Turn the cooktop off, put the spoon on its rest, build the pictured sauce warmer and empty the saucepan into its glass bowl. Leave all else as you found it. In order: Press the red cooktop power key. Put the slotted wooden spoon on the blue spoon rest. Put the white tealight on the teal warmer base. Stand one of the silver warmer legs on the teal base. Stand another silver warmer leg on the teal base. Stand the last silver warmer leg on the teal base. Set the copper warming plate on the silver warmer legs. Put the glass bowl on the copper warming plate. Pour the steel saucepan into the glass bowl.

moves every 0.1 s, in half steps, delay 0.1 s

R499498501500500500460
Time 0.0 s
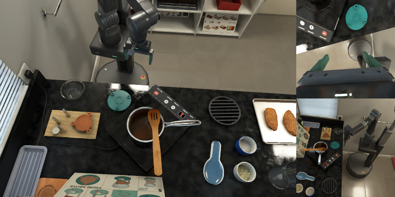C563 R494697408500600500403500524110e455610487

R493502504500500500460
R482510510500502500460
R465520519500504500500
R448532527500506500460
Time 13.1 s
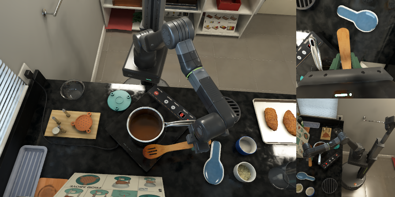C563 R558712306500600501533500405032e534635394

R561524521500422500500
R557524519500424500500
R550520518500434500500
R541516515499446499500
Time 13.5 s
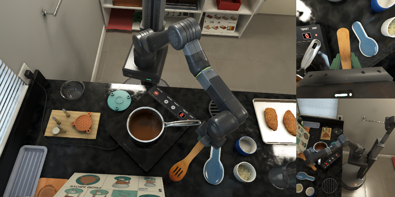C563 R571718310500600501580501440032e540638394

R531512511499458499500
R521508510500470500500
R516504507500480500500
R511502506499484499500
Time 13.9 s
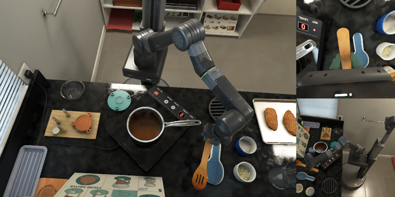C563 R578721312500600501594500466032e544639395

R506500506499488499500
R501500504500494500500
R500498503500498500500
hold
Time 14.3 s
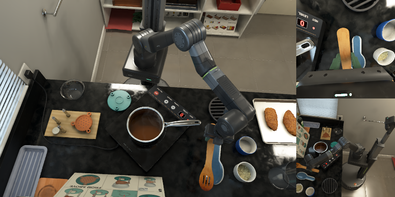C563 R579722312500600501596500473032e544639395

hold
hold
R507506507499498501500
R517516514
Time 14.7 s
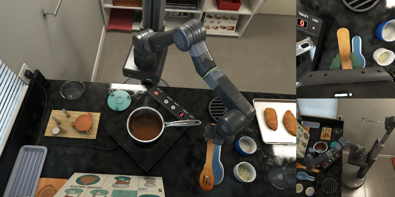C563 R580722313500600500596500473032e544639395

R533530527500498500500
R544542535499498499500
R551550536499496499500
R551556536
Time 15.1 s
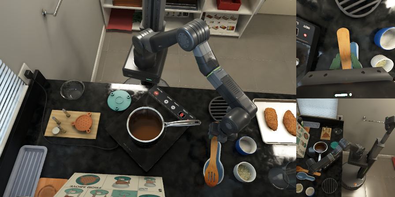C563 R590731319500600500597500475032e550641397

R539558529500498500500
R523556520
R510546510
R503534506
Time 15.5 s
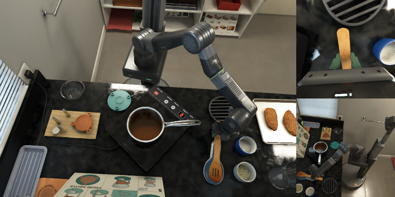C563 R596744323500600500597500476032e555645396

R500524503
R499518501
R499512501
R497506503
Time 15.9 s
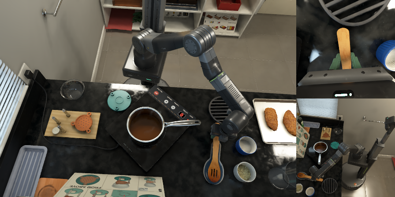C563 R596748323500600500597500476032e556647395

R497502503
hold
hold
hold
R499498501500498500516
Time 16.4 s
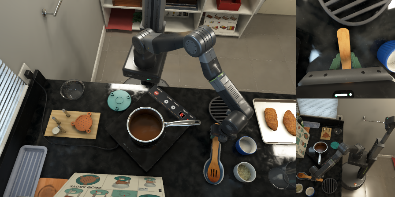C563 R596749323500600500597500476032e556647395

hold
hold
hold
hold
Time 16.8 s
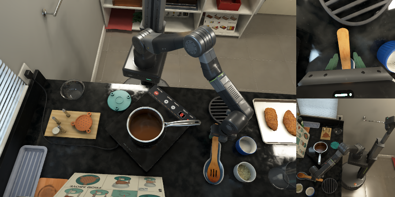C563 R596749323500600500597500477048e556647395

hold
R500490503
R500476503
R497450503
R494424503499502499500
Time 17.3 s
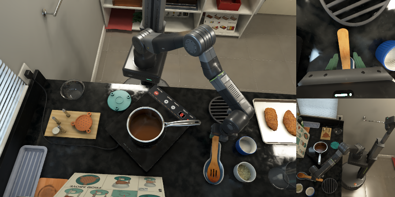C563 R596744323500600500597500477048e555645396

R483402503500508500500
R466390503500516500500
R446388503500526500500
R428394505500534500500
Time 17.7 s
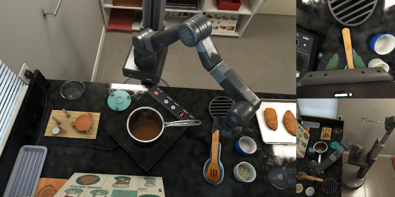C563 R589721323500600500594500466048e547635402

R411410505500542500500
R397428505500550500500
R385448503501556501500
R378466504501560501500
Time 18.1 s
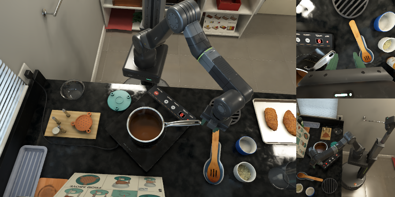C563 R567705324500600500575499434048e533625408

R374482506501560501500
R371492506500562500500
R371498506500562500500
R371498506501562501500
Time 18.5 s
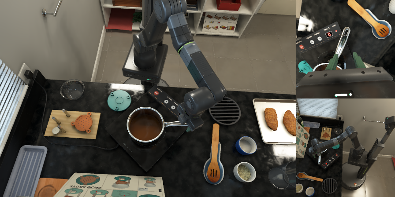C563 R539703325501600500536500407048e520619412

R373500504500562503500
R373502504499562501500
R371504506500562500500
R371504506500562500500
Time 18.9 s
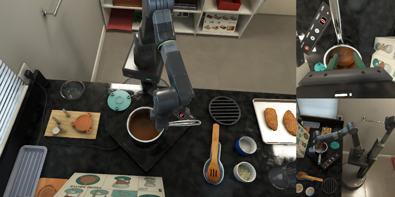C563 R511704326501600500489500401048e510617414

R373506504501562501500
R373508504501560501500
R373508504499560501500
R374510506499562501500
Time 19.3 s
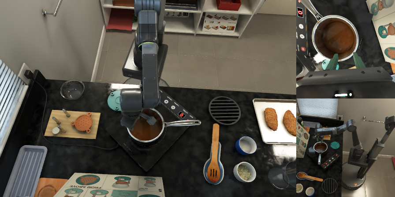C563 R483705326501600500445500417048e500617413

R373512507501562501500
R374514506501562501500
R374516506500562503500
R376518504499560501500
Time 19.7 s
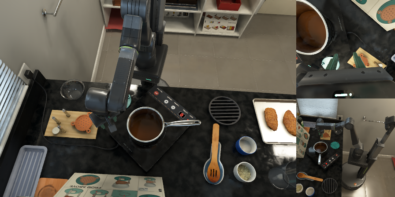C563 R455709328501600500412501452048e490620408

R376518504500560500500
R376520504500562500500
R376520504500562503500
R376520504500560503500
